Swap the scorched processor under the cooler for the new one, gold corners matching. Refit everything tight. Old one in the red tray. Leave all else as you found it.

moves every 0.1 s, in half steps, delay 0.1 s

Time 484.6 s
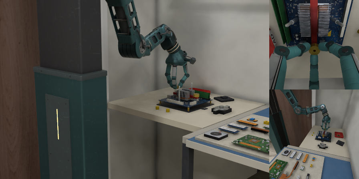C513 R544606716499600500403499476019t500482652i517510652m485509652e495554654

R499504498
R498508501
R498510501
R500510500
R499512498
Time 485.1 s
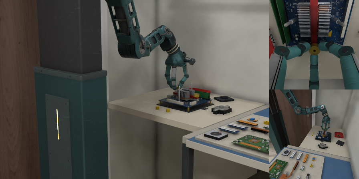C513 R543608716500600500403500476019t500482652i517510652m485509652e495555654

R500512500
R500508500
hold
hold
Rt500506498i494496497m507496497
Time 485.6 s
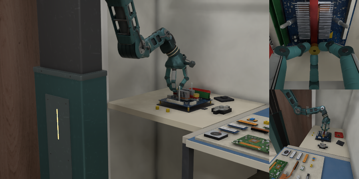C513 R543610716500600500403500476020t500482652i517510652m485509652e495555654

R500500500t500502499i498499499m502499499
Rt500499500i501500500m499500500
Rt500499500i501501500
R499492498t500498500i501501500m499501500
R499484498t500498500i502501500m498501500
R499484498
R499488498t500499500i501500500m498501500
hold
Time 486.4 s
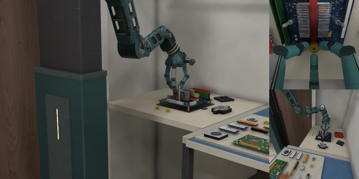C513 R543608716500600500403500476026t500479653i519511652m482510653e495555653

R500498500
hold
hold
R500500500500498500500t500506500i496498500m505497500
hold
R500500500500496500500t500505500i496498500m505497500
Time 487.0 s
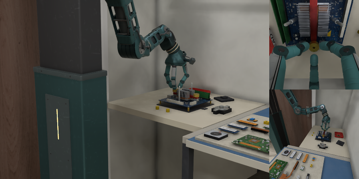C513 R543607716500600500403500475022t500481653i518510652m483510653e495555653

Rt500501499i499500499m502499499
Rt500506497i493496497m508496496
Rt500501500i499499500m501500500
Rt500502499i497498499m504498498
Rt500508497i490494495m510494495
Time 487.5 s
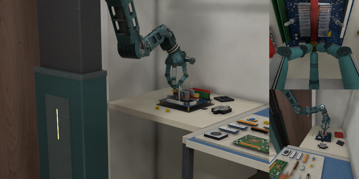C513 R543607716500600500404500473010t500487651i513507651m489506651e495555653

R500500500500492500500t500498501i500500501m498501501
R500506500500452500500
R500512500500420500500i505503503
R499512498500478500500
R499516496500560500500m497502502
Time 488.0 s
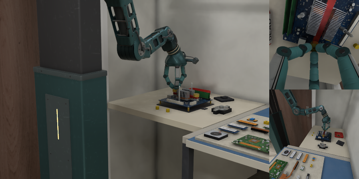C513 R543608716500600500418500443010t500485652i511506651m489506651e495556650

R499516498500604500500i503502502m496502502
R500516500498618501500i504502503
R500516500498622501500i505503503m495503503
R500516500498620501500i506503504m494503504
R500514500498620501500
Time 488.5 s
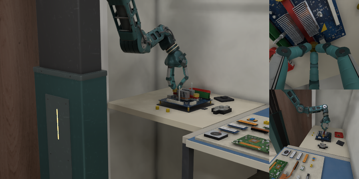C513 R543608716500600501407499535009t500485652i510506650m489506650e497551661

R500510500498614501500i507504504m493504504
R500504500498542501500i508504504
R500496500497448499500i508505505m492505505
R497496499497396499500i508504504m493504503
R498498494499384498500i506503503m501499499
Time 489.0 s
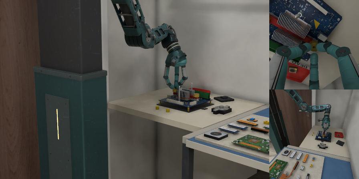C513 R543607716499600501419499559018t500485652i515509654m483510655e501546668

R499496496499382498500i498499499m504498498
R501498497499382498500i496497498m504498498
R502506499500384500500
R502514499500390500500
R502512499502456499500i499499499
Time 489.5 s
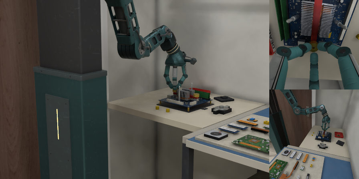C513 R543608716499600499411499455015t500485652i514508653m486508653e495555652

R499512498502546499500
R499512498500600500500i499499499m501499500
R500512500498616501500
R500512500498620501500
R500512500498622501500
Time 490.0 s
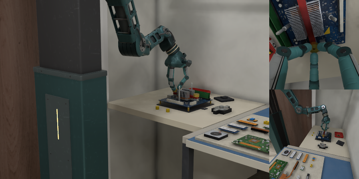C513 R543608716500600501400500509015t500485652i514508653m486508653e496553657

R500510500498622501500t500499501i498499499m501499500
R500506500498620501500i497498499
R499500498496560501500
R499494498496464501500
R499492498498404501500
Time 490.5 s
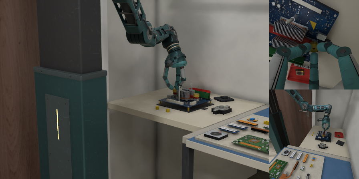C513 R543608716500600501435499576014t500484653i513508652m487508653e503543671

R499494496499386498500
R501496496499382498500i501500500
R501498497499382498500
R502504499499384498500i501501501
R502512499499386498500m499500500
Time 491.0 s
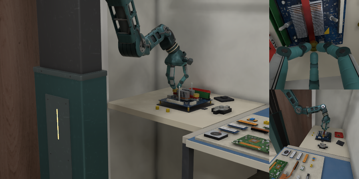C513 R543607716499600500402499479013t500484653i513507652m487507653e496554656

R502514499501438497500
R501512497502528499500
R499514498501592502500
R500514500499616503500t500501499
R500512500498620501500
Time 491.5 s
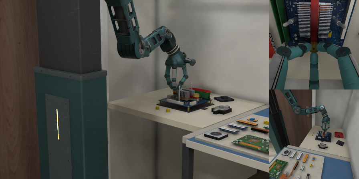C513 R543608716499600501401500483014t500484653i513508652m487508652e495555653

R500512500498620501500
R500510500498622501500
R500508500496622501500t500501500
R500502500496576499500
R500496500496484499500
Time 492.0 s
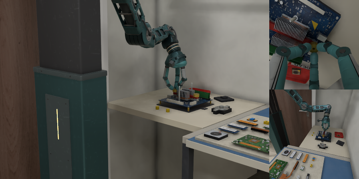C513 R543608716500600502437498578014t500484652i513508652m487508652e502545669

R499492498497414499500t500501500
R499492496499386498500
R501496496499382498500
R501498497499382498500
R502504499499384498500t500499500
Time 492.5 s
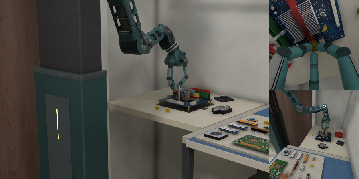C513 R543607716499600500400499505014t500485652i513508653m486508653e497552660

R502510499499386498500
R502512499499422498500
R502512499502510499500
R499514498501582502500
R498514501499612503500t500500501
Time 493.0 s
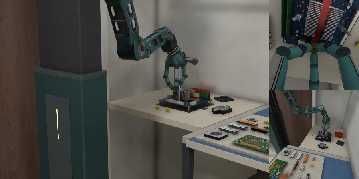C513 R543608716500600501409500459014t500485652i513507652m486508653e495556650

R500512500498620501500
R500512500498622501500
R498512501498622501500m501499500
R500510500498622501500
R500504500496592501500t500499501
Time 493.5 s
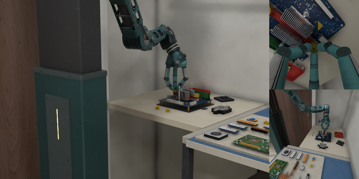C513 R543608716500600502422499562014t500485652i514508652m486508653e499548665

R500498500496504499500
R499492498497422499500
R499492496497388499500
R499496496499382498500
R499500498500382500500
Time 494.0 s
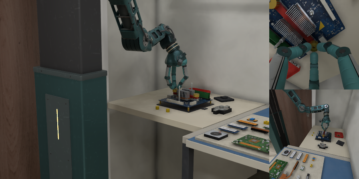C513 R543607716499600500405499531014t500484653i513508653m487507653e498549664

R501502497499384498500t500500499m499500500
R504508499499386498500
R502512499501408497500
R502512499502490499500
R499514498500572500500
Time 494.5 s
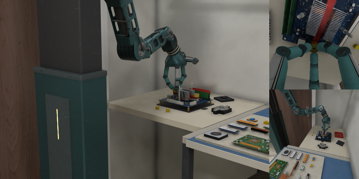C513 R543608716500600500418500443014t500484652i513508652m487508652e495556650

R498514501498610501500
R500512500498618501500
R500512500498620501500
R500512500498622501500t500501500
R500510500498622501500t500501501
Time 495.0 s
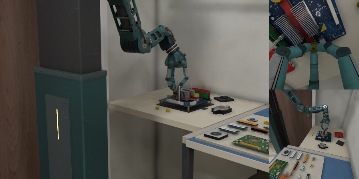C513 R543608716500600501408499539014t500484652i513508652m487508652e497551661

R500506500498606501500
R500498500497524499500i501500501
R500492500497434499500
R499492498497392499500
R499496496497382499500
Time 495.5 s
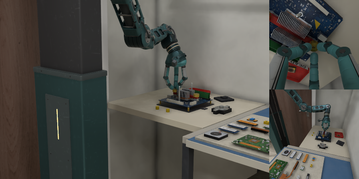C513 R543607716499600501417499555014t500485653i514508653m486508652e501546668

R501498496499382498500
R503500497499390498500i499500499
R504500499501432497500
R502500499502476499500t500499500
hold
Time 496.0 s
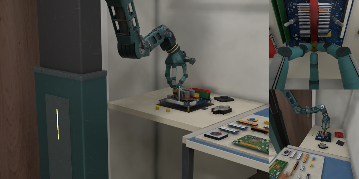C513 R544607716500600500404500473013t500485653i513508652m486508652e495555653

hold
R498508501498454501500
R500514500498416501500
R502512499502474499500
R499514498502560499500
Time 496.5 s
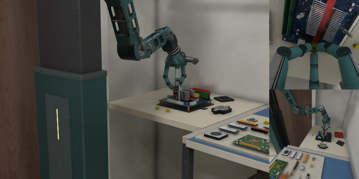C513 R543608716500600500418500443014t500485653i513507652m486508653e495556650

R498514501498606501500
R498514501498618501500i501501502
R500512500500620500500
R500512500500620500500m501499500
R500512500498620501500t500500499
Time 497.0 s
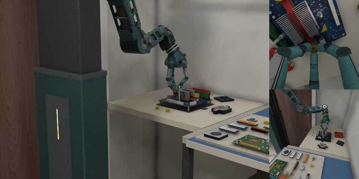C513 R543608716500600501406499535014t500485653i513507652m486508653e497551661

R500508500498616501500i502501502
R500502500498542501500
R500494500498448501500
R499492498497396499500i502501502
R501494496499384498500t500500501
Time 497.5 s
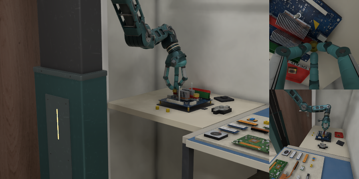C513 R543608716499600501419499559014t500485652i514508653m487507652e501546668

R501498496499384498500i499500499
R501500497499384498500
R502506499500384500500m499500500
R502512499502388499500
R502512499501454497500
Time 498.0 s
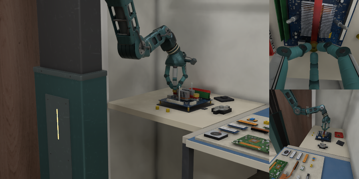C513 R543608716499600499411499455014t500484653i513508653m487507652e495555653

R499512498500546500500
R497514499501600502500
R500514500498618501500
R500512500498620501500
R500512500498622501500
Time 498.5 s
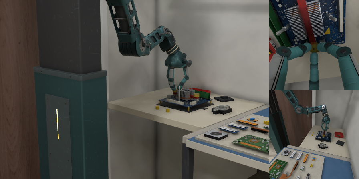C513 R543608716499600501400499509014t500484653i514508652m487508652e496553657

R500510500498622501500t500501499m500500501
R500508500496620501500i499499500
R500502500496560499500
R499494498496464499500
R499492498497404499500
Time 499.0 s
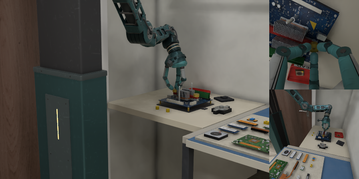C513 R543608716500600501435499576014t500484652i514508652m487508653e503543671

R499494496499386498500t500501500
R499496496499382498500
R501498497499382498500t500500501
R502504499500384500500
R502512499500386500500
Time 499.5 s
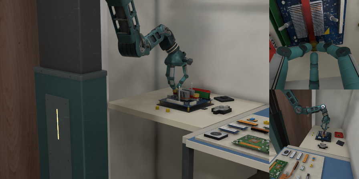C513 R543607716499600500401499490013t500485652i513507652m487508653e495554656

R502514499501438497500
R499512498502528499500t500499500
R499514498501592502500i501500501
R500514500498616501500
R500514500498620501500t500499500m501500499
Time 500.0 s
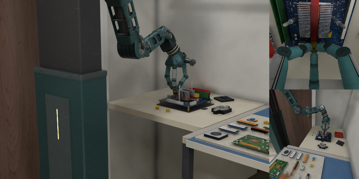C513 R543608716500600501402500483013t500485652i512507651m486508653e495555653

R500514500498622501500
R500512500498622501500i502501501
R500510500498622501500i502501502
R502504499496576501500i503502503
R502496499496484499500t500502499i499500500m503498498
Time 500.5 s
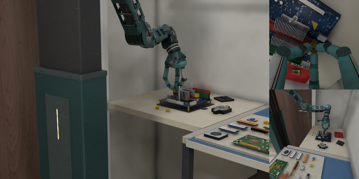C513 R543608716500600502432498573013t500485652i512507651m486508652e502545669

R500492500497414499500t500506497i493496496m509495495
R499494496499386498500t500510496i488493493m512493494
R501494496499382498500t500498501i501501500m497502502
R501498496499382498500i506503503
R502504499499384498500
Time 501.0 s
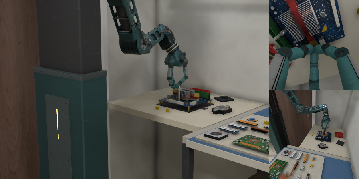C513 R543607716499600500401499516001t500490650i508504649m493504649e497552660

R502512499499386498500t500498501
R502512499501422497500
R500510500502506499500
R499514498501578502500
R500514500499610503500i500500501m500500501
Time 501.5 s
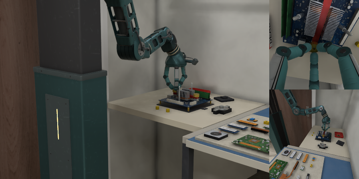C513 R543608716500600501409500458014t500485652i513508652m487508652e495556650

R500512500498618501500
R500512500498620501500
R500512500498622501500
R500510500496622501500
R499506498496600499500i500500502m499501501
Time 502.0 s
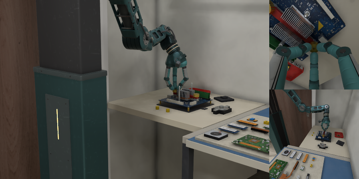C513 R543608716500600502420498560013t500484652i513508652m487507652e499548665

R499498498496514499500
R499492498497428499500i501500501
R499494498499390498500t500501501
R501496496499384498500
R501498496499382498500t500501500i500500499m500500499
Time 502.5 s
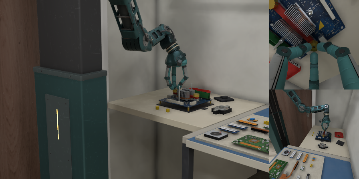C513 R543607716499600501406499534014t500485653i514508653m486508653e499549664

R501500497499382498500t500500499
R502508499499386498500
R502512499499402498500
R502512499500478500500
R499514498500562500500
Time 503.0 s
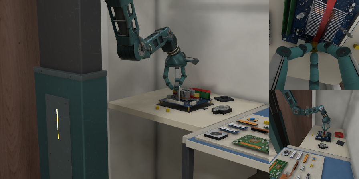C513 R543608716500600500418500443013t500485652i513508652m487508652e495556650

R498514501500604500500
R500512500500618500500t500499501
R500512500498622501500m500500501
R500512500498622501500i500500501
R500510500498620501500t500498501
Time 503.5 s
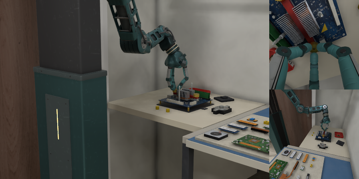C513 R543608716500600501406499535013t500485652i513508652m487508652e497551661

R500508500498614501500
R499500498496542501500i500500501
R499494498496448501500
R499492498497396499500t500499501
R499494496499384498500
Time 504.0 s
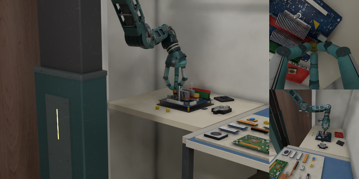C513 R543608716499600501419499559015t500484653i514508653m486508653e501546668

R499496496499384498500t500501500
R501500497499386498500i500500499
R504500499501422497500
R504500499501468497500
hold
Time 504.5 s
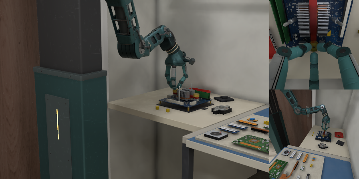C513 R543607716500600500403500476014t500484653i513508652m486508653e495555654

hold
R498508501501454502500
R500514500499416503500
R502512499500472500500
R499512498500556500500
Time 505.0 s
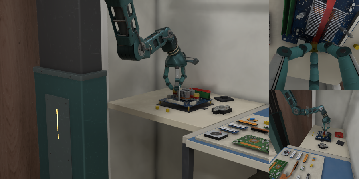C513 R543608716500600499417499445014t500485653i514508652m486508653e495556650

R498514501500602500500t500499500i500500501m501499499
R498512501500616500500
R498512501498620501500
R500512500498620501500
R500510500498620501500
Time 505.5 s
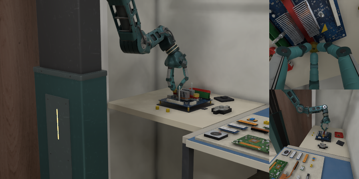C513 R543609716500600501406499533014t500485652i514508652m486508652e497551660

R500506500498618501500m501499500
R499500498498552501500
R499492498498456501500
R499492498498400501500i499499500
R499494496499384498500
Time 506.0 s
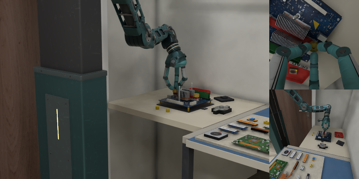C513 R543608716499600501427499569014t500484653i514508653m487507652e501545669

R499496496499382498500m499500500
R501500497499382498500
R502506499500384500500
R502512499502386499500
R502512499501446497500
